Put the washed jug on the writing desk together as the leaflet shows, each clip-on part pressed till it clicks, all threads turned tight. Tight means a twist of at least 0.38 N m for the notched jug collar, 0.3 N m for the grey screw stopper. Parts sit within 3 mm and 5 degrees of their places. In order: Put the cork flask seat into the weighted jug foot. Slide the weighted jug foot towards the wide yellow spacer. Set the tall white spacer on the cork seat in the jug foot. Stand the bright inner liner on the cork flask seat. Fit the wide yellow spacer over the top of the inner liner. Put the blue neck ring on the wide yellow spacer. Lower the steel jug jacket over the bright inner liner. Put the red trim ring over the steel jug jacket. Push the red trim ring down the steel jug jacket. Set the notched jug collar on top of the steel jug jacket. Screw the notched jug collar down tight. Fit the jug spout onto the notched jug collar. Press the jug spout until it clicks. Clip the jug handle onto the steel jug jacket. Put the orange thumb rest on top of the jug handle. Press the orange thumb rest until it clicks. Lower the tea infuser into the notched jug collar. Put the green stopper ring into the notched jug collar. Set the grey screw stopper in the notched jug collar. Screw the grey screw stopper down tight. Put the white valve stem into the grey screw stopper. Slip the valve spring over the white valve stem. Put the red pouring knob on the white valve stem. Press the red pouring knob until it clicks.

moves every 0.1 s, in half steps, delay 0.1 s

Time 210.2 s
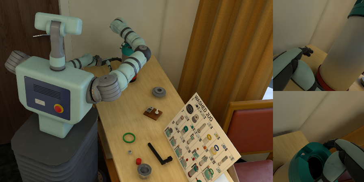C542 R514760643500600501593500537081t512477596i518599598m504599600e524717565 L496803646584531456454500411081t513531589i518390590m504389591e402775590

R496506499500580498500t501501500i500492503m500492502
R495504497500548498500
R495504497i500490505m499490503
hold
Rt501501501i500489505m499489503
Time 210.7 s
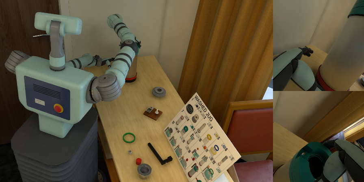C542 R514760643501600500600499500081t512477596i518599598m504599600e511716570 L496803646584531456454500411081t513531589i518390590m504389591e402775590

hold
Rt501503501i500487504m500488502
Rt500501501i500492503m500493502
R495502497t499500500i500499501m500499501
R495498497498496502500t499498499i500502500m500501500
R497494496499486504500t499498498i500502499m500501499
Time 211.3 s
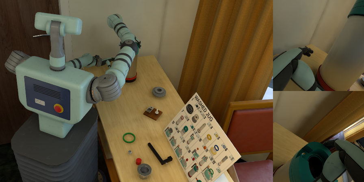C542 R514760643501600500600499500081t513478596i517601597m503600601e511716570 L496803646584531456454500411081t513531589i518390590m504389591e401775590

R497490495499466504500t500497498i500501499m500501498
R497492495498436502500t500497498i500501499m500502498
R497496495500416502500t500496497i500505496m500506494
R497496495502410502500t500498498i500504496m500506494
R499496494500408500500i500502497m500504496
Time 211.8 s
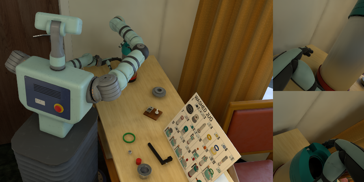C542 R513759643499600499586501551081t512473593i517605594m503605596e525717565 L496803646584531456454500411081t513531589i518390590m504389591e401775590

R499498496500406500500i500500499m500501499
R500498498500406502500m500499501
R500498498500408502500
R500498498500408502500
R502498498500406502500
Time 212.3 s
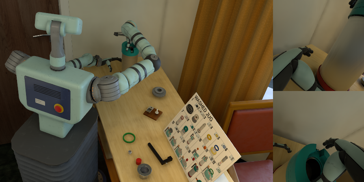C542 R513759642500600499514501599081t513472592i517606593m503607594e541725553 L496803646584531456454500411081t513531589i518390590m504389591e401775590

R502498498501408504500
R502500498501408504500
R500500498500408502500
R500500498500406500500
R498498498502420502500
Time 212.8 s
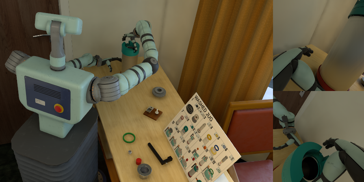C542 R514759642500600499432501573081t514472592i517606593m503607594e539730555 L496803646584531456454500411081t513531589i518390590m504389591e401775590

R495498497502458502500t498501501
R497500496500488500500
hold
R497498496
R499498494t499505504i500498503m500495504
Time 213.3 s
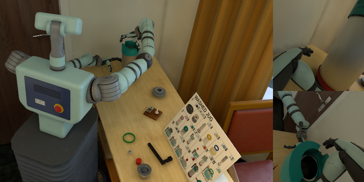C542 R513759642499600500414499552081t514472592i517606593m503607594e531728561 L496803646584531456454500411081t513531589i518390590m504389591e401775590

R504498489500506498500i500497503
R507498486500510498500i500496504m500494504
R506498489500510500500t500503502i500493505m500494504
R501498494500510500500i500493504m500495503
R497496496500510500500t500502501i500492504m500495503
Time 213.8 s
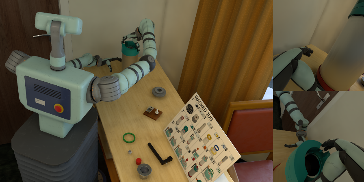C542 R515759640500600500418500557081t513477596i517600598m503599600e535730558 L496803646584531456454500411081t513531589i518390590m504389591e401775590

R497496496500524500500t500502501i500494503m500495503
R498498498500558500500t500503502m500495503
R500498498500584500500t500504502i501497502m499500500
R500500498500594500500t500504502i501497502m499501499
R498504498502596500500t500504502i500498502
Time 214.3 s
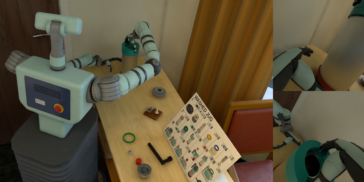C542 R515759640500600499456501590081t513482599i518593602m504596602e542731552 L496803646584531456454500411081t513531589i518390590m504389591e401775590

R498506498502596500500t500504502i500501499
R498506498500596500500t500504502
R498506500500598500500t501503502
R500506500500598500500t501504502
R500506500498596500500t501505502
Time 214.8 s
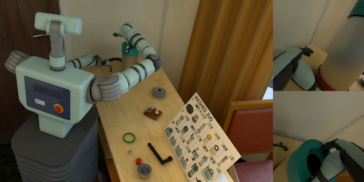C542 R514760640500600500545500590081t512485601i518594602m503597601e542724553 L496803646584531456454500411081t513531589i518390590m504389591e401775590

R500506500498598500500
R500506500498598498500t500508502i499490504m500497501
R502506500498596498500t500516504i499485505m500494501
R502508498498596500500t501524505i499481506m500492502
R499508496498582500500i499482505
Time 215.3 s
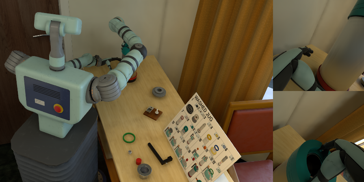C542 R515760641500600500598500519081t511486601i518592603m503594602e523718566 L495803646584531456454500411081t513531589i518390590m504389591e402775590

R499508496498544500500
Rt501522504m500495501
R503510493m501493501
hold
Rt501521503i499488502
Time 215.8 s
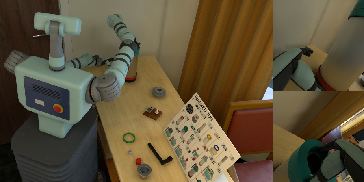C542 R514760641501600501600499490081t512491603i518583606m503589603e510716571 L495803646585531456454500411081t513531589i518390590m504389591e402775590

hold
R503510495t501518503i499491502m500499501
R505506495t500505502i500503499m500506498
R505502495498496502500t501487494i500518491m500515493
R507498495497486505500t500481490i500522489m500518491
R505496495497466505500t502481488i500523486m500515491
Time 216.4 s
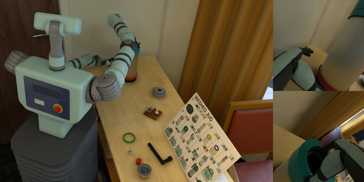C542 R514759641501600501600499491081t512489603i518585606m504593602e511716570 L495803646585531456454500411081t513531589i518390590m504389591e402775590

R501494494499436504500t499488491i501520484m500507496
R498496492500412502500t499496497i502512486
R496496493500404502500t499500500i501504494
R497496495500402502500t499501501i500497502
R498498498500402502500t500501500i500496505
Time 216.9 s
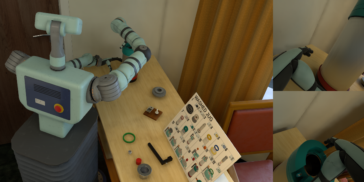C542 R515759640499600499585501552081t512472593i518611587m504607594e530719562 L496803646584531456454500411081t513531589i518390590m504389591e401775590

R498498498500402502500t501500500i500496505
R499498496500404502500
R499498496501404504500
R500498498501402504500
R500498498500402502500
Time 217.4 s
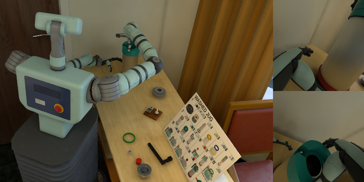C542 R515759640499600499500501600081t513472593i518606593m504607594e544729550 L496803646584531456454500411081t513531589i518390590m504389591e401775590

R500496498500404502500
R498496498501404504500
R498498498502404502500
R497498496502418502500
R495498497502456500500
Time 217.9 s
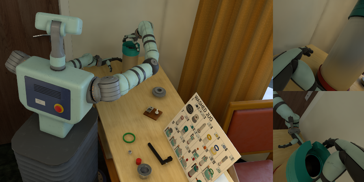C542 R515759640499600499426500567081t513472593i518606593m504607594e538731556 L496803646584531456454500411081t513531589i518390590m504389591e401775590

R495496497
R497496496500498500500t499501500
hold
hold
R500496498500502498500t500500499i500496503m500495503
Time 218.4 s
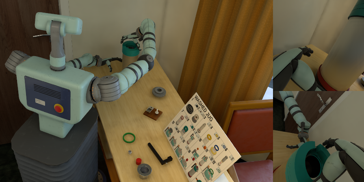C542 R515759640498600499414499551081t513472592i518606593m504607594e533730560 L496803646584531456454500411081t513531589i518390590m504389591e401775590

R502496498501506496500i500495504m500494504
R502496498503510495500
R500496498502512498500t500499500i500495504m500495504
R500496498500510500500t500499500i500495504m500495504
R497498496500510500500i500499500m500495503
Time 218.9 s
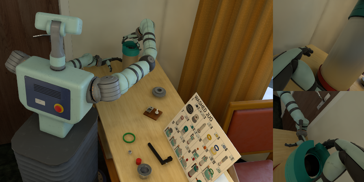C542 R515759640501600500418500557081t513472591i518601597m504601598e535730558 L496803646584531456454500411081t513531589i518390590m504389591e401775590

R499498496500524498500m500494503
R502498498500558498500i499498501m500498501
R502498498500584500500t500503502i499493504m500498500
R499498496502592500500t500509505i499489505m499495500
R497496496502594500500t500514508i499484506m500493501
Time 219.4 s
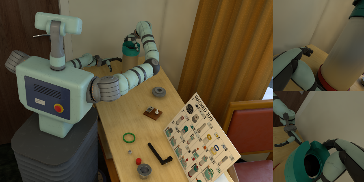C542 R515759641501600499447502585081t513471592i518599599m504597601e542731552 L496803646584531456454500411081t513531589i518390590m504389591e401775590

R498500498502596500500t500510506i499488504m500495501
R498504500502594500500t501504502i499494502m500497501
R498506500502594500500t503503501
R496506501502596500500t503501500i499492503m500495501
R494506501504596499500i499490504m501493502
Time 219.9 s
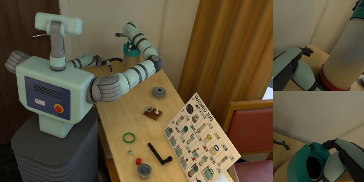C542 R516759640501600499533501594081t511478596i518597599m503597601e542724553 L496803646584531456454500411081t513531589i518390590m504389591e402775590

R494506501504594497500i499488505m501492502
R496506499502594498500t501500500i499486505m501491502
R498506498502594498500
R496506499500594498500i499484506m501490503
R496506499500580498500t501502501
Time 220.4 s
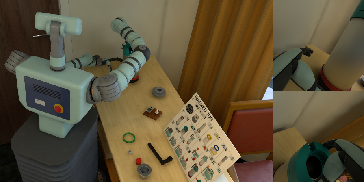C542 R516759641500600500595500532081t513478596i518598599m503598601e525718565 L496803646584531456454500411081t513531589i518390590m504389591e402775590

R493506497500542498500
R493506497500512500500t501504502i499483505m500490502
R495508497500502500500
Rt499505502i498482505m501488502
hold
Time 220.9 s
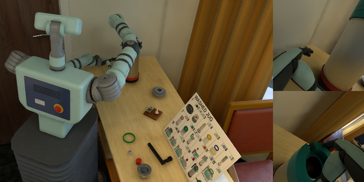C542 R516759641501600500600499496081t514479597i519597599m503597601e513716570 L496803646584531456454500411081t513531589i518390590m504389591e402775590

R495506497t499502501i499490504m501493502 L505496497t500496504i500504504m500505504
R497502496t499500500i500498501m500499500 L524496495i500505504m500506504
R497500496500496500500t499499499i501500500m500501500 L541496492t500496504i500506504m500506504
R497500496500486500500t498498498i500500499m500501499 L556494487t500497502i500506504m500505504
R497500496498466500500t498497498i500500499m500501499 L560492486m500504503
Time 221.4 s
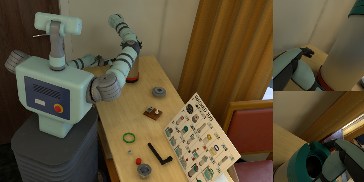C542 R516759641500600500600500497081t514478597i519600598m503599600e514716569 L501803645584531456454500411081t513528592i518395593m504394595e407772590

R497500495498434502500t500497498i500501499m500502498 L546494483t500498501e581412508
R495496495500426500500t500494495i500505496m500507494 L519494482t500498502i500501501e546442507
R497494495502456500500t500494495i499505496m500507494 Lt500498502e513480504
Rt500498498i499505496m501505496
Rt500501501m501501499 Lt500497502i500504502m500503501
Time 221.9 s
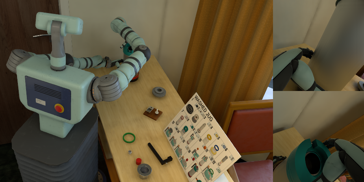C542 R516759641500600500591500542081t513471592i519606593m503606595e528718563 L512803643584531456454500411081t513524595i518399597m504398598e422757591

Lt500499500i500501500m499500500
Ri499499501 Li500499500m500499500
Rt499501501i500501499m501500500 Lm500499500
R502496502500504500500t499505503
R509496506500508498500t500504503i500500499
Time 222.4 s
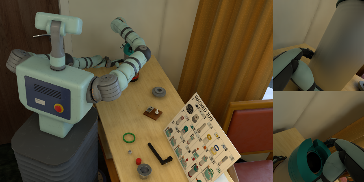C542 R516759641500600500591500542081t513472593i518609591m503608593e528719563 L511803643584531456454500411081t513522596i518399597m503398598e422757591

R507496505500510498500m500499500
R500498500500510500500i500501500
R499498496500510500500i500501500
R499496496500510500500
R499496496500510500500
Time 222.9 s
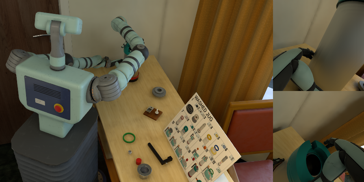C542 R517759642500600500594500534081t513476596i518610590m504607593e525718565 L511803643584531456454500411081t512522596i518398597m503398598e422757591

R498496498500510498500i500497502m500499501
R498496498500514498500t500502501i500496503m500498501
R497496496500520500500
R499498496502522500500t500503501i500497502
R499498496502520500500m500499501
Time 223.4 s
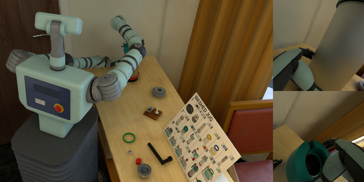C542 R517759642500600499598500521081t513477596i518607592m504606594e521717567 L511803643584531456454500411081t512522596i518398597m503398598e422757591

R499496496500514500500
hold
hold
hold
L496494493
Rt500499500 L498494492
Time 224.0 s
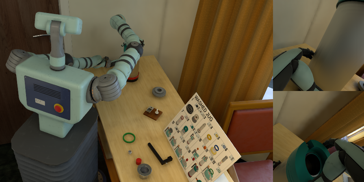C542 R517759642500600500599500511081t512478596i518605593m504605595e518717568 L511803643584531456454500411081t512522596i518398597m503398598e422757591

Rt500497498i500501500m500501499
Rt500495497m500502499 L495494495500502500500
Rt500495497
hold
hold
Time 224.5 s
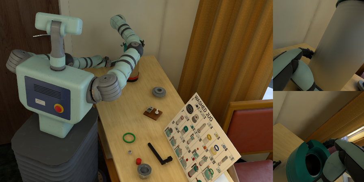C542 R517759642500600500599500511081t512473593i518606593m504606594e518717568 L511803643584531456453500412081t512522596i518398597m503398598e422757591

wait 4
L496494493
L498492492
hold
hold
hold
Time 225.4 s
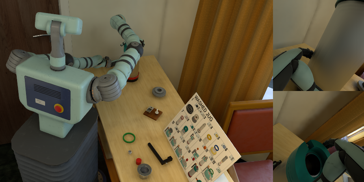C542 R517759642500600500599500511081t512472593i518606593m504607594e518717568 L511803643584531456453500412081t512522596i518398597m503398598e422757591

hold
hold
L496494493
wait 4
L497494495
Le493516495
L497492495
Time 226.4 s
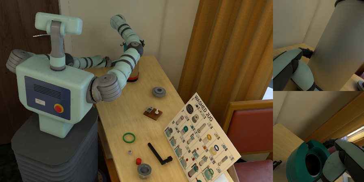C542 R517759642500600500599500511081t512472593i518606593m504607594e518717568 L512803642584531456454500411081t512522596i518398597m503398598e422758591

L497492495
hold
hold
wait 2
L496494493502498500500
hold
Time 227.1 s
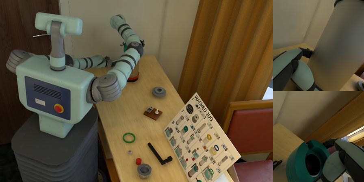C542 R517759642500600500599500511081t512472593i518606593m504607594e518717568 L512803642584531456453500412081t512522596i518398597m503398598e422759590

L495494493500500500500
hold
Li500501500
hold
hold
hold
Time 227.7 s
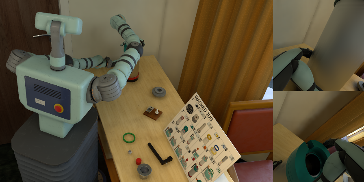C542 R517759642500600500599500511081t512472593i518606593m504607594e518717568 L512803642584531456454500411081t512522596i518399597m503398598e422759590

L497492495
hold
hold
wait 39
R501496496500490500500 L493486505500494500500t501505496i500495496m500495496e477532496
R503496495502472500500 L491476516500490502500
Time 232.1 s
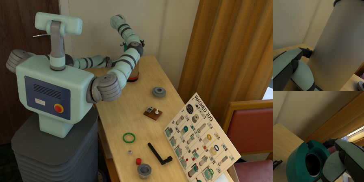C542 R518759642500600499599500514081t512472593i518606593m504607594e519717568 L512802644585532458456500410081t512524595i518398596m503397597e420762590

R501496496502440500500 L493474507500488502500i500496497
R499496496500412502500 L497472495500486500500
R499496496500400502500 L500470488500486498500
R499496496500396500500 L502470487500486498500
R497496496500394500500 L500474490500486500500t500500501
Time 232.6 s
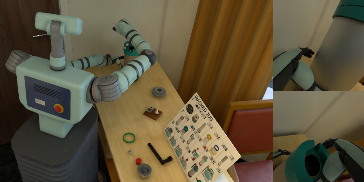C542 R518759642500600500567500574081t512472593i518606593m504607594e535722559 L512796644589532468466499406081t513527592i518394593m503393594e411770590

R497496496500394502500 L500474490500488500500
R500498498500396502500 L501472485500490498500e485502507
R500498498500396502500 L503470485500488498500e493510495
R500496498500396502500 L504468487500488498500
R500496498500396500500 L502472491500486498500
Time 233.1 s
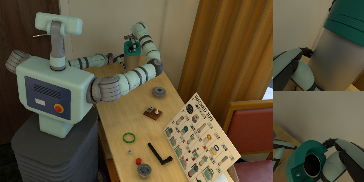C542 R518759641500600499464501593081t512472593i518606593m504607594e543730551 L514789642593532479478500402081t513527593i518394593m503393594e405774589

R498498498502396500500 L501474496500486500500
R498498498502404500500 L500476498500488500500
R495498497500440500500 L498486498500492500500
R493496495500480500500
hold
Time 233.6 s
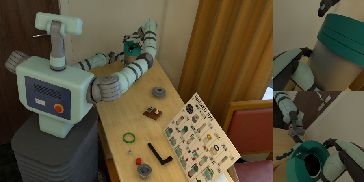C542 R518759642499600500414499551081t512472593i518606593m504607594e532728561 L514785642594532487487499401081t513527593i518394593m503393594e409778583

hold
hold
L498496498
R498498498
L498496500
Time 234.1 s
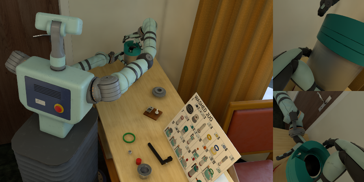C542 R518759641500600500414500551081t512472593i518606593m504607594e532728561 L514785642594532487487500401081t513527593i518394593m503393594e409778582

R498496498
hold
hold
R495498497500504498500t500503502i500497502m500497502 Lt500498502i500502502m500502502
R495498497500508498500t500505503i500494504m500495504 Lt500493505i500508506m500508506
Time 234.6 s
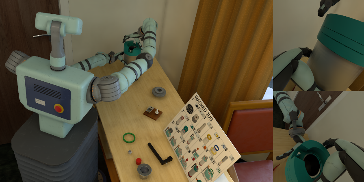C542 R518759642500600500414500552081t512472593i518606593m504607594e531728561 L515785642594532487487500401081t513527593i518394593m503393594e409778583

R495496497502510500500 Lt500489507i500512508m500512508
R497496496502510500500i500495503m500495503 Lt500490506i500513508m500512508
R497498496500510500500t501498499i500498502m500495504 Lt500493504i500508505
R497498496500510500500t501497498i500501499m500495503 Lt500501500m500505503
R498498498500510500500m500495503 Lt500505497i500505502m500501500
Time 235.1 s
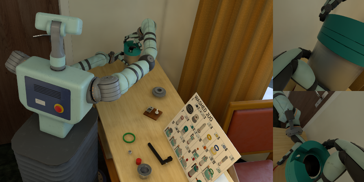C542 R518759642501600500419500559081t512474594i518601597m504599600e534729559 L514785643594532488487500401081t513516600i518405602m503406604e409778583

R497496496500516500500t501500500i500499501m500499500 L499496496t500496500i500510503m500504500
R499496496500548500500t500507505i500493504m500497501 Lt501486504i499515504m500507500
R499496496500580500500t500515508i499488506m500494501 Lt501483505i499516503m500508500
R497496496502572502500t502520509i499485505m500491502 Lt501484505i499517504m500510502
R497498496502536502500 Lt501482504i499519505
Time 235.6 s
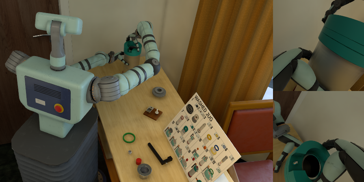C542 R518759642501600500452501588081t512476596i518597599m504596601e541731553 L514785643594532487487500401081t513515601i518409603m503410604e409778583

Rt502520508i499486505m500489503
Lt501482504m500510502
R500498498500500500500 L500496498
Rt502518506i499485505 L500496498
hold
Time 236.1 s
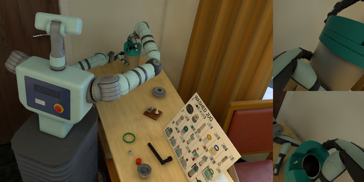C542 R518759642501600499460501592081t513478598i518598599m503597602e543730551 L514785643594532487487500401081t513515601i518410604m503411605e409778583

hold
Rt500516505i498483505m501487502
hold
R498498498502502502500
R497498496503508504500
R497500496503538504500
R498500498502576502500t499514505
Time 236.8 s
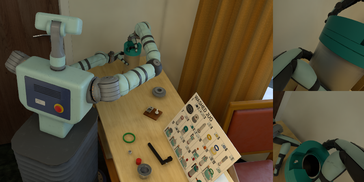C542 R518759641500600500467500594081t513479598i518598599m503597602e544730550 L514785643594532487487500401081t513515601i518410604m503411605e409778583

R498500498502596502500
R498500498502602502500
R498500500502604500500
R498500500500604500500
R498500500500602500500
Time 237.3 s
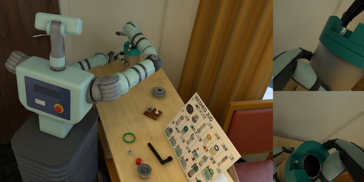C542 R518759642499600500547501589081t513479598i518598599m503597602e541724554 L514785643594532487487500401081t513515601i518410604m503411605e409778583

R498500498502602498500t499513505m501486503 Lt500482504i500518504m500508501
R500500498502602498500
R499498496500602498500
R497498495499572496500
R495498495499530496500t500513504
